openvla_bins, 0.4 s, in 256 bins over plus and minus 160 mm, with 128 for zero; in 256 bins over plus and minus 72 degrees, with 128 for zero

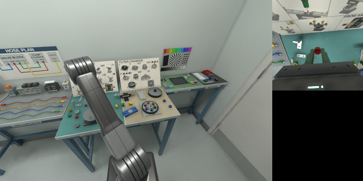R -408 -9 888, 0 79 62, 98 -13 17, 24. Base. Camera 648, 0 -79 -62

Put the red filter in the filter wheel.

203 134 118 128 128 128 0 128 128 128
